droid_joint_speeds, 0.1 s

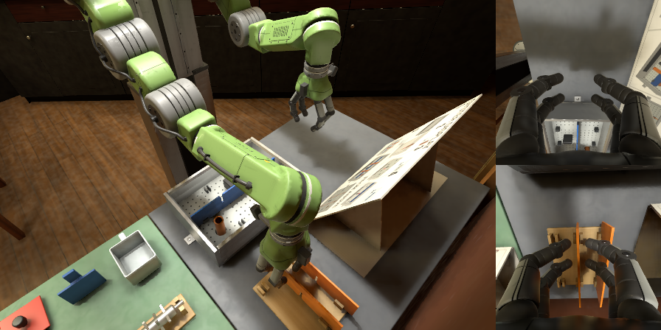R joints -1 36 16 44 140 119 51, 643 -189 70, 0 0 -100, 0 100 0, 20, tips 19 -18 146, 18 18 146, -18 18 146, -18 -18 147. L joints -7 -40 83 69 122 145 -51, 410 159 135, 0 0 -100, 100 0 0, 45, tips 18 31 146, 18 -30 146, -18 -30 146, -18 30 146. Torso joints 809. Base. Camera 801 -383 660, -54 42 -73, 66 75 -6

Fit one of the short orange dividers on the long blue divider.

[0.00, 0.07, -0.15, -0.08, 0.13, -0.24, 0.13, 0.84, 0.000, 0.000, 0.000, 0.000, 0.000, 0.000, 0.000, 0.000, 0.000, 0.000, 0.000, 0.000, 0.00, 0.00, 0.00, 0.00, 0.00, 0.00, 0.00, 0.64, 0.000, 0.000, 0.000, 0.000, 0.000, 0.000, 0.000, 0.000, 0.000, 0.000, 0.000, 0.000, 0.000, 0.000, 0.000, 0.00]
